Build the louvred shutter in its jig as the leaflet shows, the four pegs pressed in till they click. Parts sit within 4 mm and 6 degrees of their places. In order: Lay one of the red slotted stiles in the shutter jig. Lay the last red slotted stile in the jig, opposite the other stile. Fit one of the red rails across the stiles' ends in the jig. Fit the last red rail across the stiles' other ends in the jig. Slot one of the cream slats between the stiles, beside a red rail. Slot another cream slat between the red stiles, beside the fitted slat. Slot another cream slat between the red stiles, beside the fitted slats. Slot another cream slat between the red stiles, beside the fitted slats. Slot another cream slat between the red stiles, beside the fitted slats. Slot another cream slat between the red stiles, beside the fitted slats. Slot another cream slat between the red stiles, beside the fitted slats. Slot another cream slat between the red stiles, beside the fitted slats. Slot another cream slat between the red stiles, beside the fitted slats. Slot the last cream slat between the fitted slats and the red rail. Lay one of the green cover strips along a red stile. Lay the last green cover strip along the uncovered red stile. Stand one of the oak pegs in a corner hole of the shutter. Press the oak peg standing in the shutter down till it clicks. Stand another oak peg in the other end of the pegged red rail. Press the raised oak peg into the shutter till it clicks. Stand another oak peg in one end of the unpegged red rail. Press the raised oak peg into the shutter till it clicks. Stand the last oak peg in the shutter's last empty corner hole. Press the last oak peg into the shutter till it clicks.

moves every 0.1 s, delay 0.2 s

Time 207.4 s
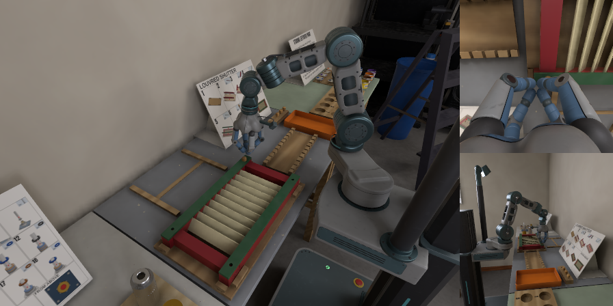C536 R519653466500600499402500482015t500482656i517500656m500517656r483500656e582556454

R520500549501500500500r497500500
R521500549i501500500
R521500548t500499500m500501500e510505516
R521500548i501500500e509507517
R521500548
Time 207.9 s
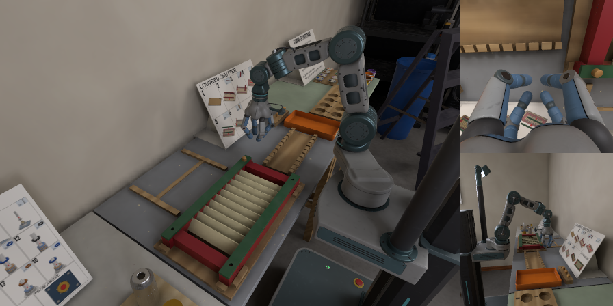C536 R531653491500600499402500481030t500475657i525500657m500525657r475500657e589556461

R520500549
R520500549
R521500548
R521500548
R521500548
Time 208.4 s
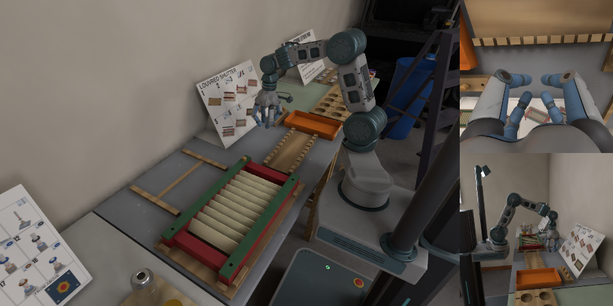C536 R543653516500600499402500481032t500475657i525500657m500525657r475500657e592560470

R520500549
R520500548
R520500547
R519501545
R516504538
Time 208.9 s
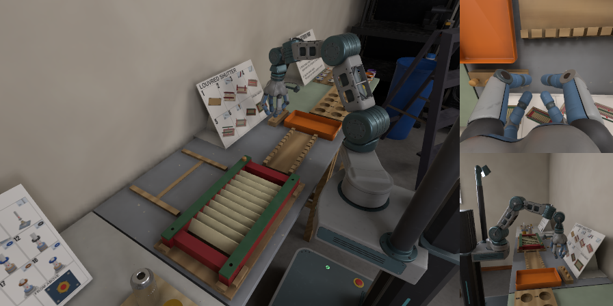C536 R555653542500600499402500481032t500475657i525500657m500525657r475500657e593566483

R512508529
R507513518
R504516510
R501512504
R500506501
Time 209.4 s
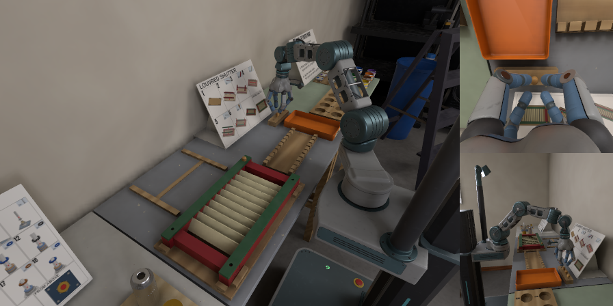C536 R563657557500600499402500481032t500475657i525500657m500525657r474500657e593574494

hold
R500501500
hold
hold
R500502499
R500505499e502503501
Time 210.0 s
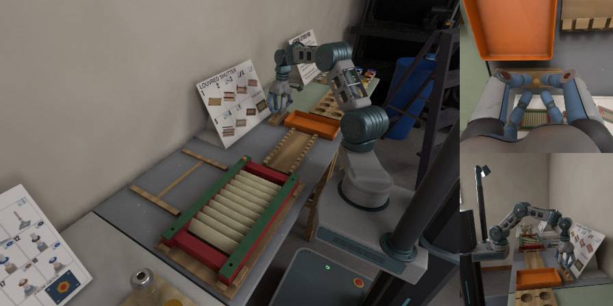C536 R563660558500600500402500482032t500475657i525500657m500525657r474500657e593575495

R500508500e502505502
R501510501
R500508500
R500505500
hold
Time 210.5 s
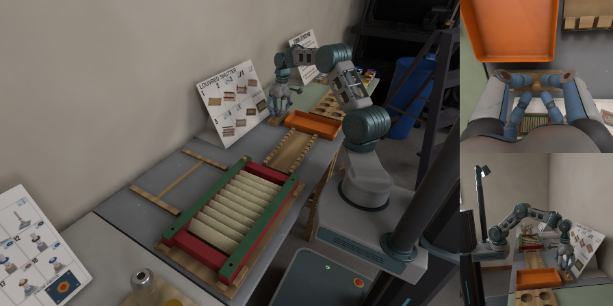C536 R563663558500600500402500482032t500475657i525500657m500525657r474500657e594577496

hold
Rt500505500i495500500m500495500r505500500
Rt500511500i489500500m500489500r511500500
Rt500511500i488500500m500489500
Rt500502499i496500498m500496498r504500498
Rt500509495i485500491m500484491r515500492
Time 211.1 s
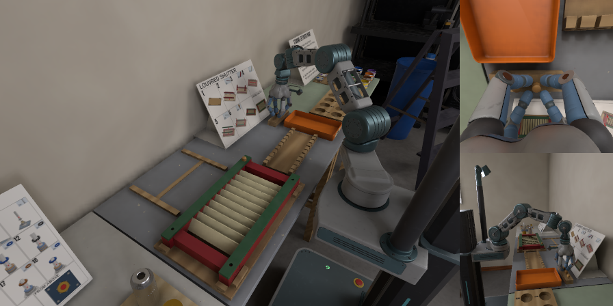C536 R563664558500600500402500482023t500479657i521500657m500521657r479500657e594577496

Rt500518489i472500481m500471481r527500482
Rt500522486i466500476m500466476r533500477
R500497499
R500492499
R500481499
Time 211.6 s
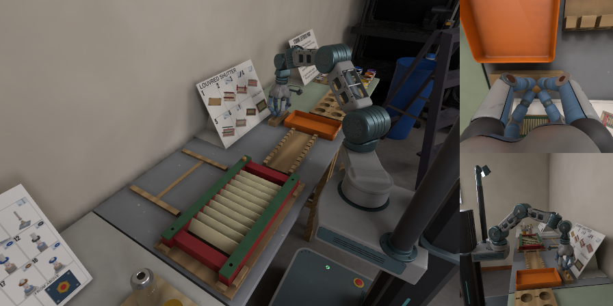C536 R563664558500600500402500482011t500485655i515500656m500515656r485500655e594577496

R500471499t500520488
R500467494
R500469486
R499478473
R500487461
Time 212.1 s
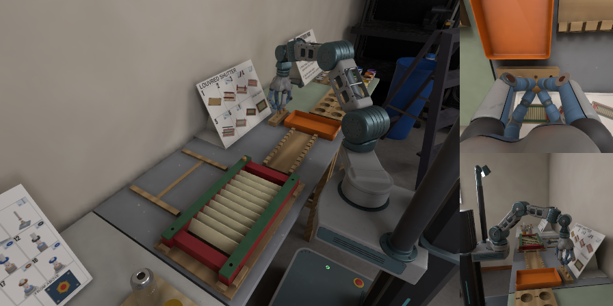C536 R563653557500600500402500482011t500485655i515500656m500515656r485500655e594573493

R500494452
R500497447
R499499445
R499499444
R500499445e519487469
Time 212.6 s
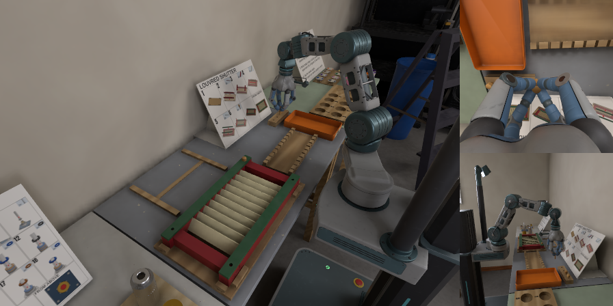C536 R562646536500600501402500482011t500485655i515500656m500515656r485500655e600561477

R500499445e520490471
R500499444e519491473
R498499444
R499499444
R499500444
